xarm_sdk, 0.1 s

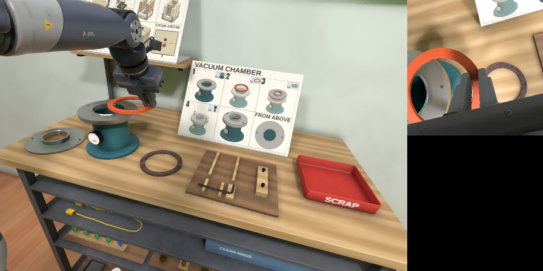R 528 -114 185, 50 -11 -86, -20 -98 1, 13. Base. Camera -45 -267 405, 88 -2 -48, 2 -100 8
arm.set_servo_cartesian([528.4, -113.9, 184.9, 179.5, -30.5, -11.3])
arm.set_gripper_position(98)
base.move(0.0, 0.0, 0.0)

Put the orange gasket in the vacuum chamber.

arm.set_servo_cartesian([550.9, -64.8, 181.5, 180.1, -30.4, -6.1])
arm.set_gripper_position(0)
base.move(0.1, -0.1, 0.0)
